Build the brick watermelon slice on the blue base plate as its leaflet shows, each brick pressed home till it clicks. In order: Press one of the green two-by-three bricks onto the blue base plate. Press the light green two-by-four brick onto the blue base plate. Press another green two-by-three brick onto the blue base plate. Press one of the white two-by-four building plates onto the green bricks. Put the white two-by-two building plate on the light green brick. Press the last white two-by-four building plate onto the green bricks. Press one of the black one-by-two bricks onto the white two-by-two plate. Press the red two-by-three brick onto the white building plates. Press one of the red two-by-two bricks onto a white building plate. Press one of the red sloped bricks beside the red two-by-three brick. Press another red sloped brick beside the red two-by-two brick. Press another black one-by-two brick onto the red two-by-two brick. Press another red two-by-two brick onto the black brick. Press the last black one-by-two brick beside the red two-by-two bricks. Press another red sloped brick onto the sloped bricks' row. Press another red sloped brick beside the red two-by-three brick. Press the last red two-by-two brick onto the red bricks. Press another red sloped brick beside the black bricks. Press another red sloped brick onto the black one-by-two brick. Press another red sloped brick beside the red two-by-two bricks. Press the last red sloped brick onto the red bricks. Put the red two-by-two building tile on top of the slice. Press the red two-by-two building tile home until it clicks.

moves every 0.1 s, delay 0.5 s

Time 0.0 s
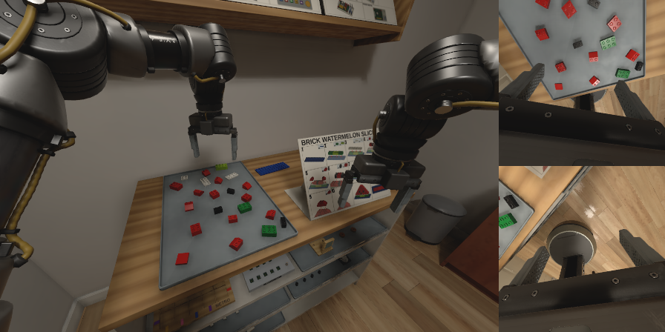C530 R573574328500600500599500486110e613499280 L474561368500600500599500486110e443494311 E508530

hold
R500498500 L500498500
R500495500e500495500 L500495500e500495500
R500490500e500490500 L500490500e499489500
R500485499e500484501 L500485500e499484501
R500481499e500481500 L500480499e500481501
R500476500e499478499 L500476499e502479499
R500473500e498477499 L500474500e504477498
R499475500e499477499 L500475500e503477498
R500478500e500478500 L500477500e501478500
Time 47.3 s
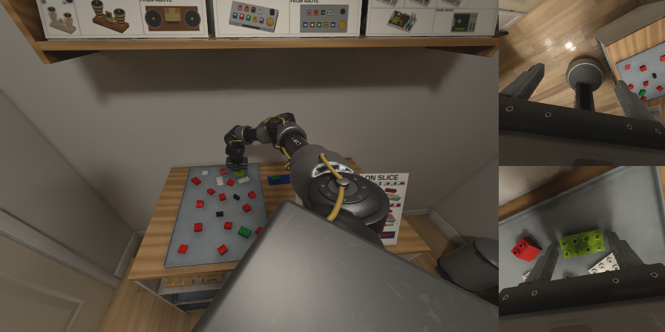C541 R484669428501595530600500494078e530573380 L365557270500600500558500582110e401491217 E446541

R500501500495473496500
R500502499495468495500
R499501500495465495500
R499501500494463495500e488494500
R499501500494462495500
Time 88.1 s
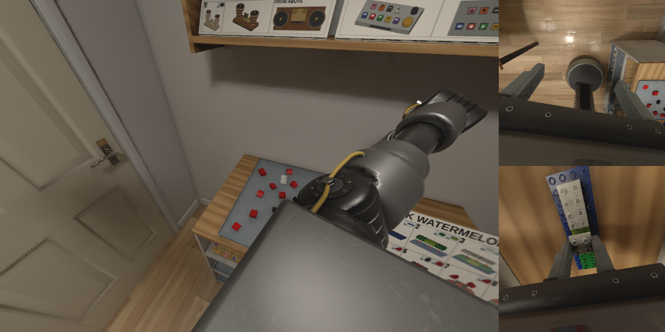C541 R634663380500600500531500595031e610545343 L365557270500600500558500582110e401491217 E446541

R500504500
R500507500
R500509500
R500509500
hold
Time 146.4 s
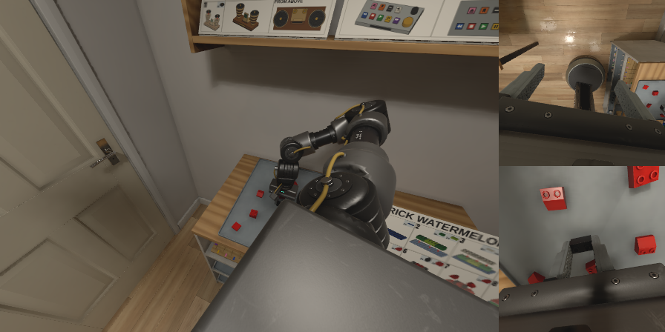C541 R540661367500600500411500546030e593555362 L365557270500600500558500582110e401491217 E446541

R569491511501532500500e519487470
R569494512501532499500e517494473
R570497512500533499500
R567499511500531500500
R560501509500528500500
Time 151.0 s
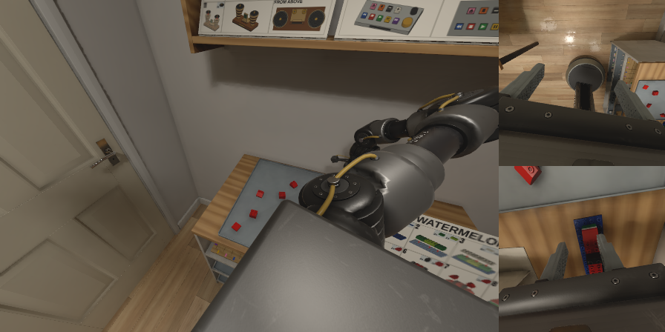C541 R604651383500600500525500597046e613541337 L365557270500600500558500582110e401491217 E446541

R438519505500494500500
R444515504500495500500
R457512502500496500500
R469509502
R482506501500499500500
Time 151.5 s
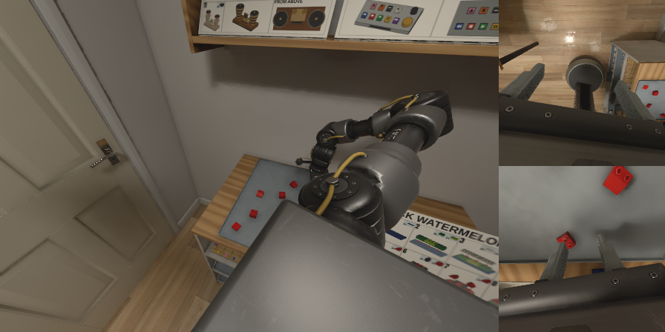C541 R567658385500600500514500599046e600550355 L365557270500600500558500582110e401491217 E446541

R492503501
hold
hold
hold
R500506499
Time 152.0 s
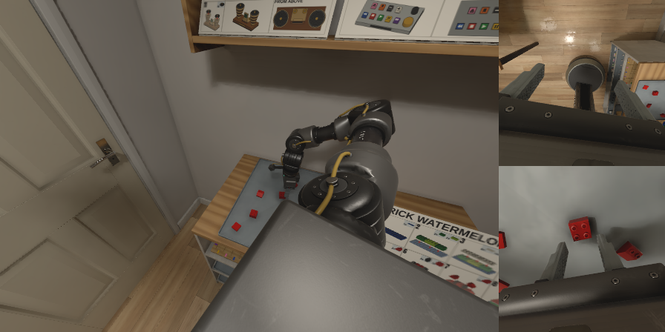C541 R544665387500600500507500600046e587559366 L365557270500600500558500582110e401491217 E446541

R501512500
R501514500
R501512500
R501508500
R500504500500500500460
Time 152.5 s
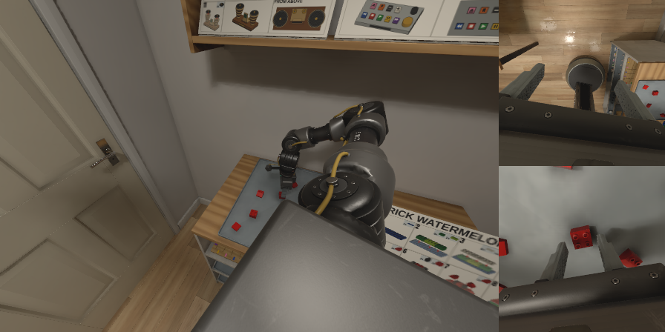C541 R543666387500600500507500600046e586559366 L365557270500600500558500582110e401491217 E446541

R499501499500500500460
R499500499500500500460
R499500500500500500461
hold
R500500500
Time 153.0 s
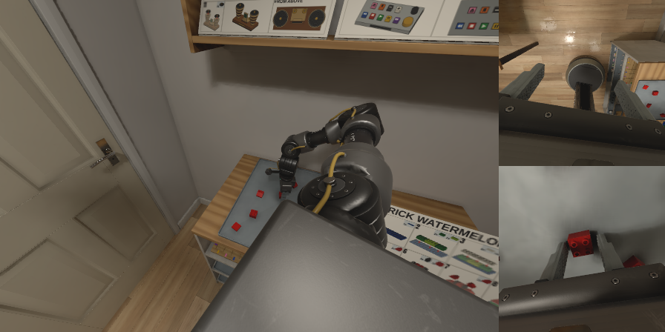C541 R543672387500600500507500600046e584561367 L365557270500600500558500582110e401491217 E446541

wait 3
R500494500
R501486500
R501478499
R503474499
R512480498500501500500
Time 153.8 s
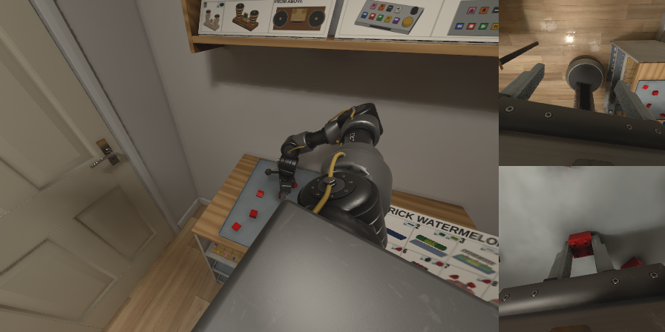C541 R543672387500600500507500600030e584562367 L365557270500600500558500582110e401491217 E446541

R524489498500502500500
R540490497500503500500e528487479
R554487495500504500500e535483470
R563483493500505501500e538479463
R568480492500506500500
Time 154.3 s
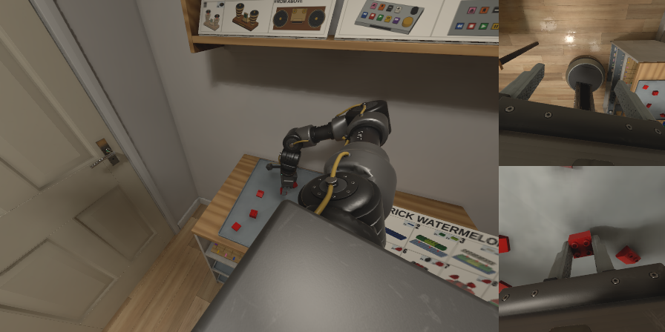C541 R545662387500600500508500600030e589557364 L365557270500600500558500582110e401491217 E446541

R568481492500506500500
R567484493500506500500
R567490494500506500500
R567496494500505499500e513492477
R567499494500505499500e511497480
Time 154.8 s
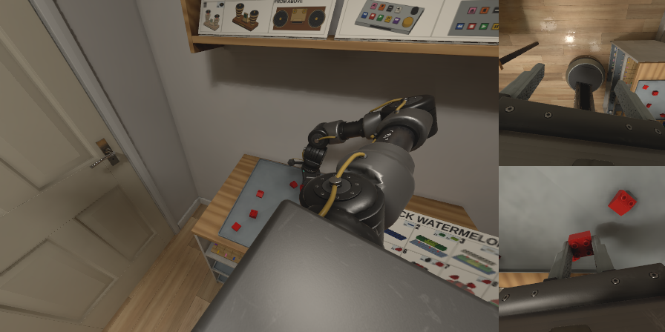C541 R573655384500600500516500599030e606548348 L365557270500600500558500582110e400491217 E446541

R563500494500505500500
R556501494500505500500
R546503495501504499500
R532506497501503499500
R519508499
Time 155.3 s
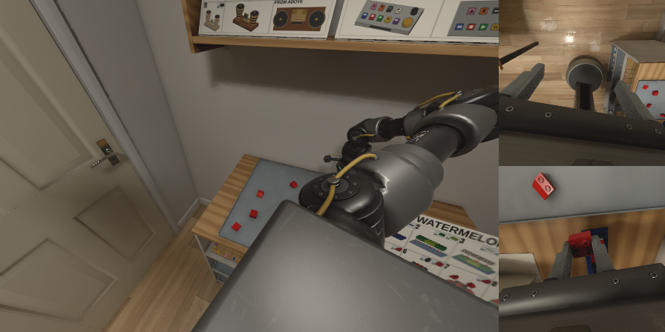C541 R610649381500600500526501597030e616540333 L365557270500600500558500582110e401491217 E446541

R509506500
R503503500
R500501499
hold
hold
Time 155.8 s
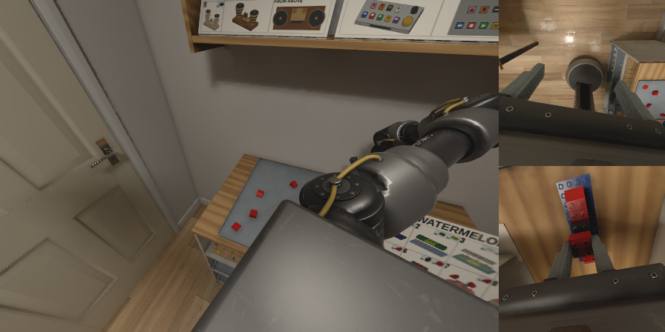C541 R631652379500600500532500595030e617543332 L365557270500600500558500582110e401491217 E446541

R500500500
R500501500
R500505500
R500509500
R499511500
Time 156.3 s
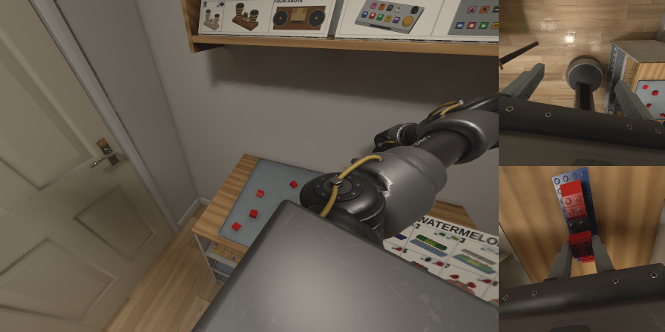C541 R632653379500600500532500595030e617543332 L365557270500600500558500582110e401491217 E446541

R498511501
R498508501
R499506500
R500505499
R501505499
R500508500
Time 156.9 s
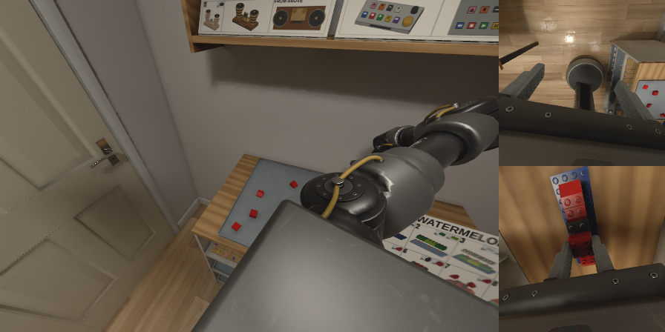C541 R632657379500600500532500595030e617546333 L365557270500600500558500582110e401491217 E446541

R501512500
R501511500
hold
hold
hold
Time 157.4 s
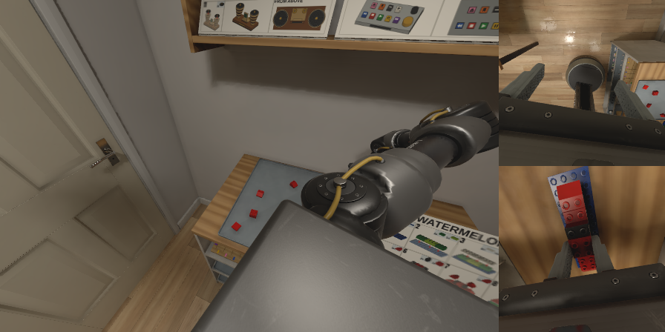C541 R632659380500600501532499595030e617548334 L365557270500600500558500582110e401491217 E446541

R500504499
R500499499499500500516
hold
R500500499
R499499499
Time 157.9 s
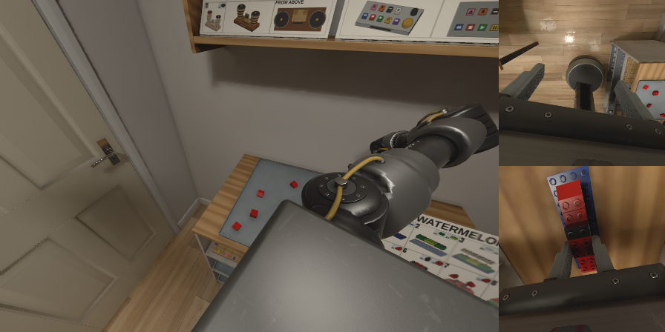C541 R632660380500600501532499595030e617549335 L365557270500600500558500582110e402491218 E446541

R499497500
R500492501
R500487501
R499481500
R495478499
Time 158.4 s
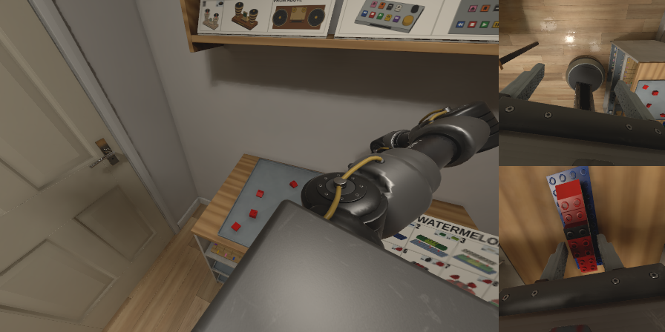C541 R632660379500600500532500595046e616548334 L365556270500600500558500582110e401491217 E446541

R483484500500499500500
R469493502500498500500
R453499503500497500500e500499500
R439500503500496501500
R432500501500495501500
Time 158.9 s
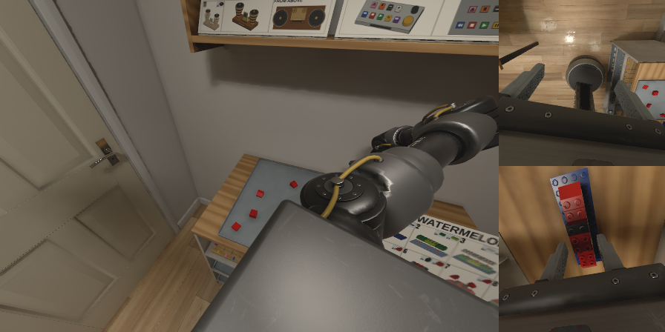C541 R631654379500600500532500595046e617542332 L365557270500600500558500582110e401491217 E446541

R430500497499495500500
R428501494500496500500
R429503491500496500500
R431504488500495500500
R431505485499495501500e480517529
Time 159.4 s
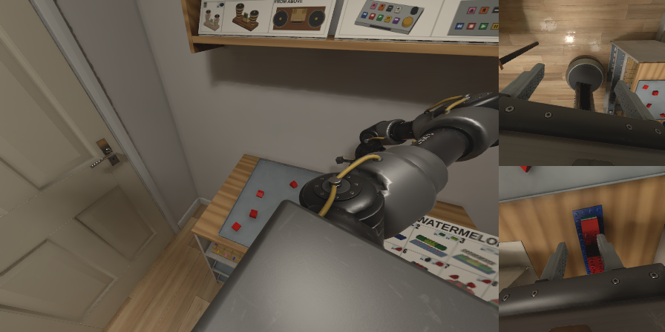C541 R608651380500600500527500596046e615541333 L365557270500600500558500582110e401491217 E446541

R432506482499496501500e477520531
R431506478500495501500
R433507475500495500500
R436508472500496500500
R436507468500496500500
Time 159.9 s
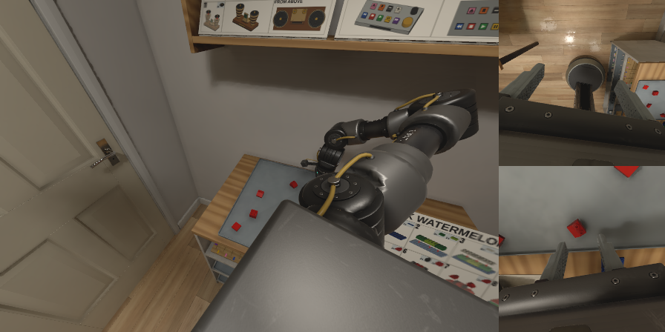C541 R571652376500600500518500598046e607546347 L365557270500600500558500582110e401491217 E446541

R438507466499495500500
R439507463499495500500
R441507460500495500500e420528529
R443506456500496500500e408520523
R444505455500496500500e399509516
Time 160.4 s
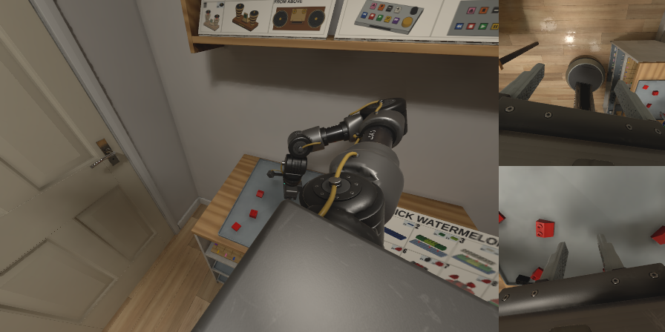C541 R535656363500600500510500599046e586559367 L365557270500600500558500582110e401491217 E446541

R450504456500496500500e397498505
R458502461500496500500e407490495
R468500467499497500500e427489490
R478500476499498500500e450494488
R488500486
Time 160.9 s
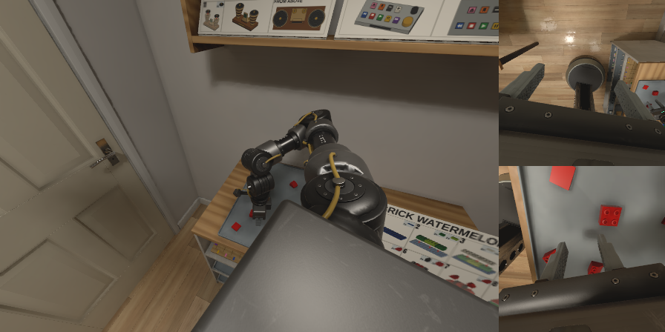C541 R503659341500600500502500600046e540572380 L365557270500600500558500582110e401491217 E446541

R494500493
hold
hold
hold
hold
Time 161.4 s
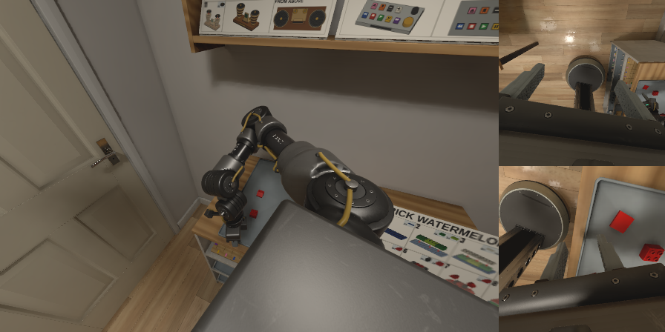C541 R486660324500600500496500600046e506568376 L365557270500600500558500582110e401491217 E446541

Re496494499
Re490485497
Re486478496
Re483477495
Re484477494
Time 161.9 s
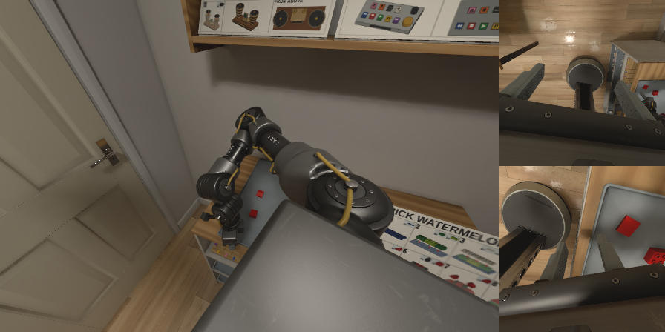C541 R485660323500600499496501600046e505568376 L365557270500600500558500582110e401491217 E446541

Re478472491 Le501500500
hold
Re494493498
hold
R500500500500499500500
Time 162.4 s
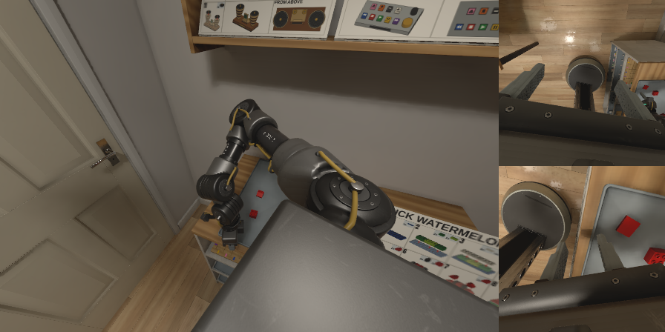C541 R485660323500600499496501600046e498558374 L365557270500600500558500582110e401491217 E446541

hold
hold
B500500496
B500500488
B500500476
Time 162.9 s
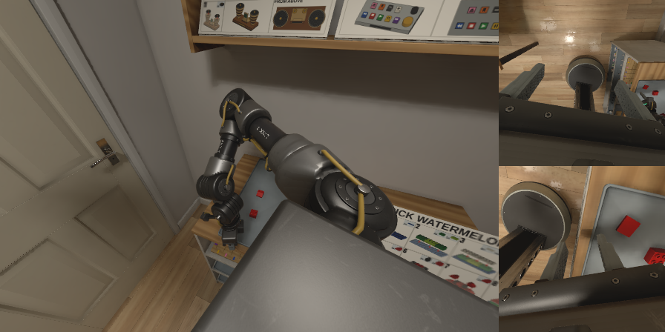C541 R485660323500600500495500600046e494553372 L365557270500600500558500582110e401491217 E446541

L502500502 B500500465
R502500501 B500500455
R502500501 L502499502 B500500446
R501500500500501500500 L501499501 B500500437
R501500500 B500500432
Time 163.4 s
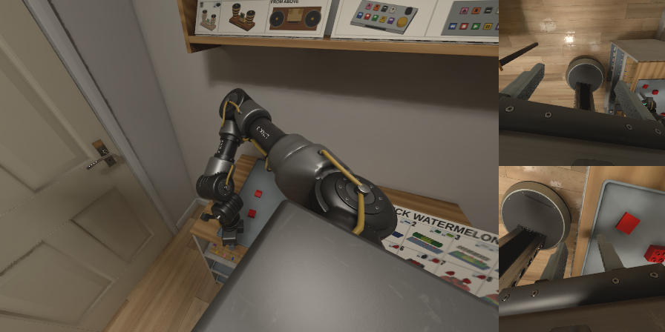C541 R485660323500600500495500600046e495554373 L365557270500600500558500582110e402491217 E446541

B500500428
B500500424
B500500423
B500500423
B500500425
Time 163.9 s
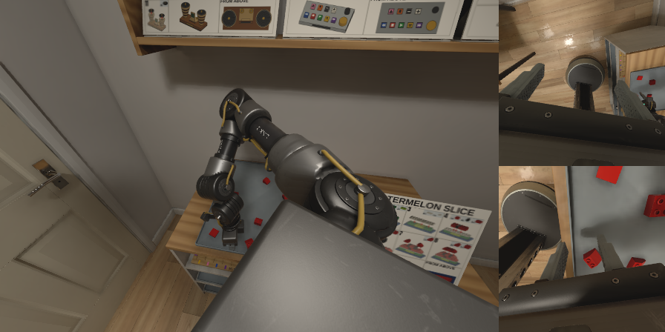C541 R485660323500600500496500600046e494554372 L365557271500600500558500582110e402491217 E446541

B500500427
B500500434
B500500440
B500500447
B500500457
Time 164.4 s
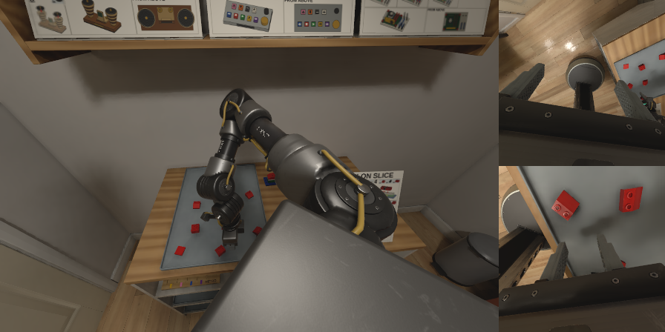C541 R485660323500600500496500600046e494554372 L365557270500600500558500582110e402491217 E446541

B500500467
L499500498 B500500479
R499499499 B500500490
R498499499 L498500497
R498500499500499500500
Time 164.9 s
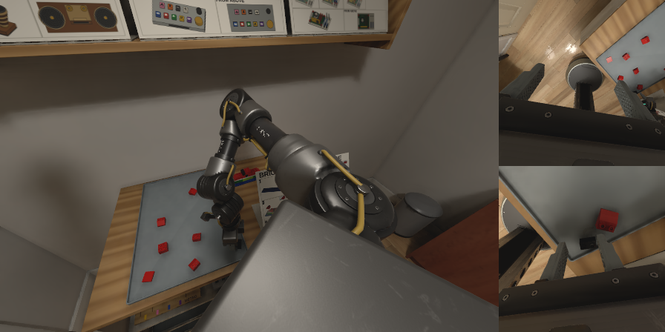C541 R485660323500600500496500600046e494554372 L365557270500600500558500582110e401491217 E446541

hold
hold
hold
R500509501e505513503
R500517501501499500500e507525504
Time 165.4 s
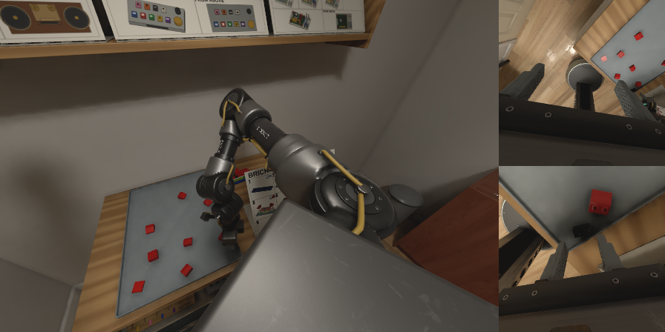C541 R485660323500600500495500600046e494554372 L365557270500600500558500582110e401491217 E446541

R501516501e509525504
R501512501e507518502
R501511500e507516502
R500510500e507515502
R500508500e507513502
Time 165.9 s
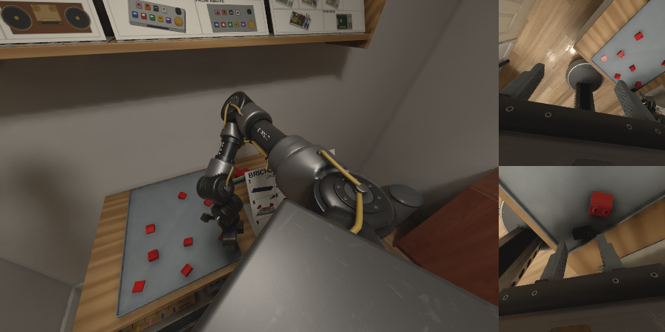C541 R485664323500600500495500600046e496559373 L365557270500600500558500582110e401491217 E446541

R499505500500500500460e506510502
R499502500500500500460e504506501
R499500499500500500460e504506501
R500500500500500500469e504504501
hold
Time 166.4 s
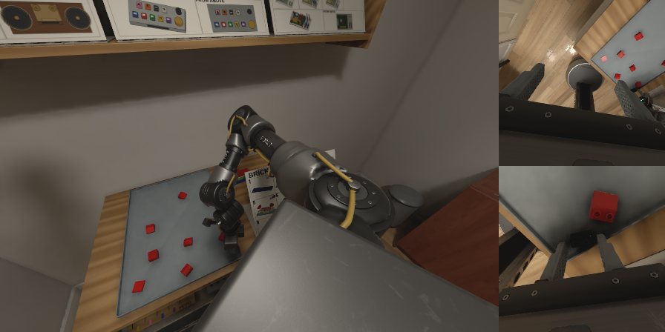C541 R485670324500600500494500600046e500567374 L365557270500600500558500582110e401491217 E446541

hold
hold
hold
hold
R500494499
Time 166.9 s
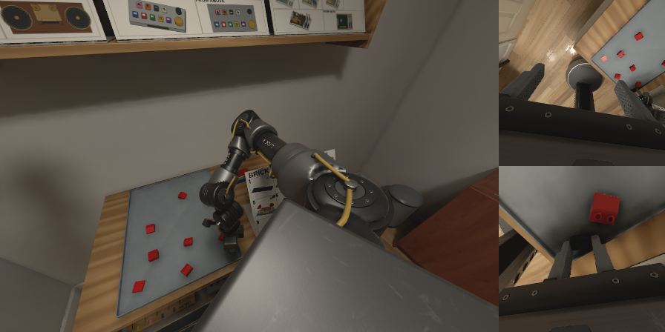C541 R485670324500600500494500600030e502570374 L365557270500600500558500582110e401491217 E446541

R500487500
R499479500
R498475502
R491481508500499500500
R483490516500498500500
R472494529500496500500
R464493541500494500500e510483505
R461490550500493500500e508482503
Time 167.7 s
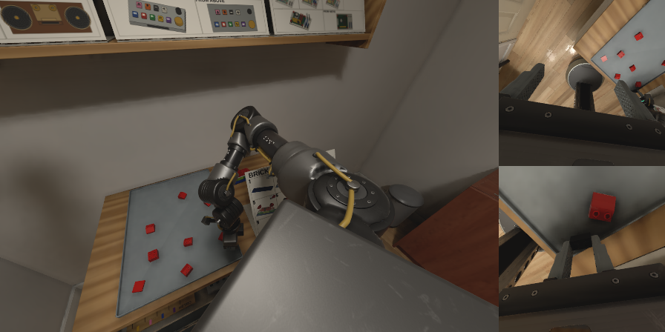C541 R484664324500600500494500600030e501564375 L365557270500600500558500582110e401491217 E446541

R462487555500493500500e507483502
R467485559501493500500e505486501
R474484562501493501500e506486501
R485485564501493501500e507488501
R496487566501493500500e510490502
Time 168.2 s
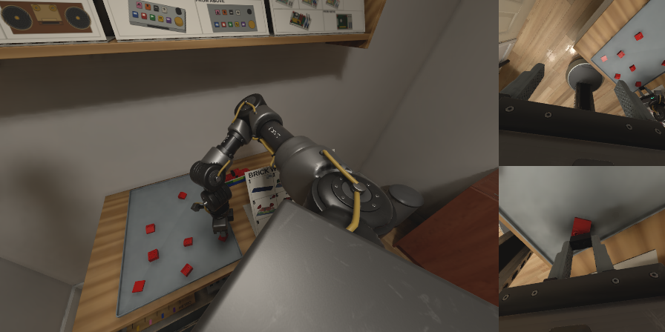C541 R471658338500600500487500599030e506555377 L365557270500600500558500582110e401491217 E446541

R508490566500493500500
R517494564500493500500e519502505
R527497562501493500500e523506506
R536499558501493500500e523510505
R541500551501493500500
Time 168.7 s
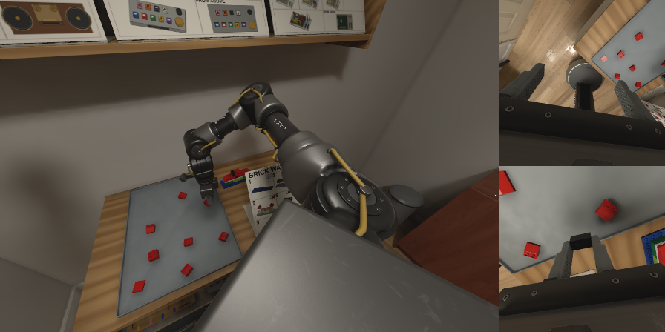C541 R457650371500600500474500597030e510549378 L365557270500600500558500582110e401491217 E446541

R544501547501494500500
R540502538501495500500e521510503
R535503530501495500500e517508502
R525506519e508506501
R515508512500498499500e502505500 Le501501500
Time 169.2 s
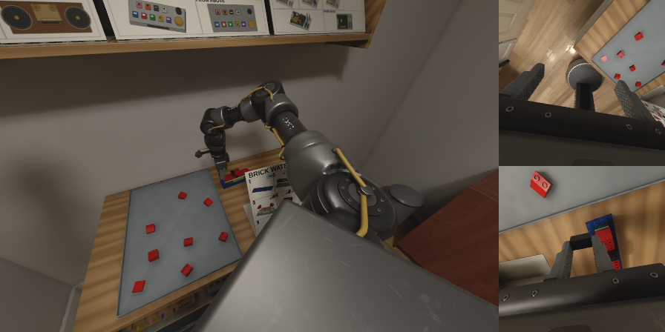C541 R470648404500600499462501592030e521551380 L365557270500600500558500582110e401491217 E446541

R507508505
R502504502
hold
hold
R500500499
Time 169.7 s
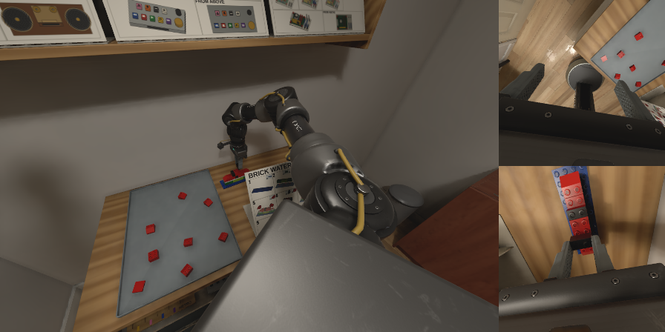C541 R488652420500600500455500589030e527557381 L365559270500600500558500582110e400492216 E446541

hold
R500501500
R501505500
R501509500
R500511499
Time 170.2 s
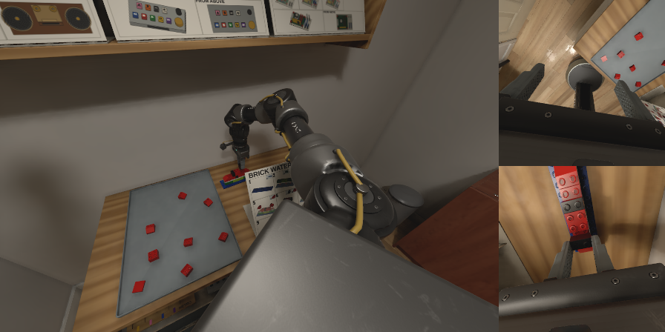C541 R489652422500600500454500589030e527556381 L365557270500600500558500582110e401491217 E446541

R498511499
R498508499
R500506499
R500504500
R501505500
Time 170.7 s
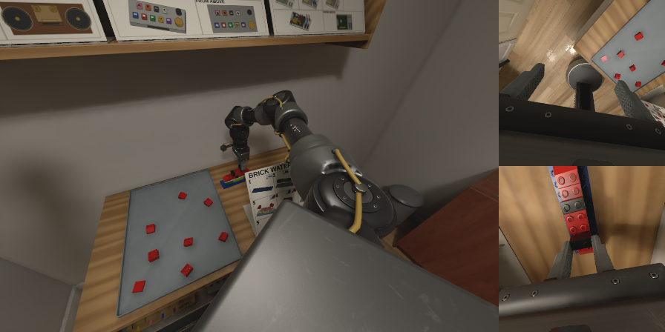C541 R489655422500600500454501589030e526558381 L365557270500600500558500582110e401491217 E446541

R500507500
R501510500
R501508500
R501508500500500500500
hold
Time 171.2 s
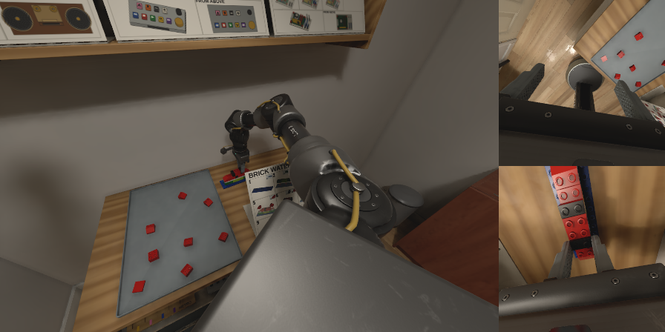C541 R489659421500600500454500589030e525560381 L365557270500600500558500582110e401491217 E446541

hold
R501504499
R501500499500499500516
hold
R501500500500500500500
